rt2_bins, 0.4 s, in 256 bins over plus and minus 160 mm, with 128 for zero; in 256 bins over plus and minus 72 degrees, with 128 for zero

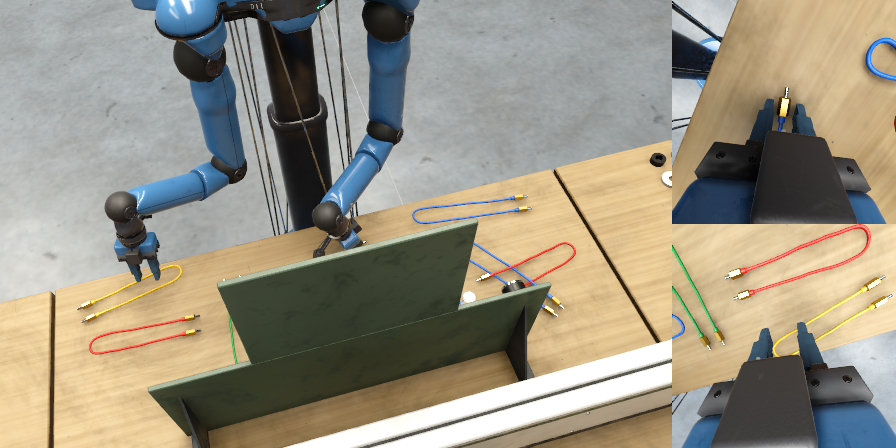R 298 -490 132, 25 -4 -97, -17 -99 0, 37. L 291 65 16, -12 34 -93, 94 33 0, 30. Base. Camera 1206 -140 1473, -57 10 -82, 24 97 -6

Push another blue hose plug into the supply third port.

0 128 128 128 128 128 128 153 128 128 128 128 128 128 254 128 128 128
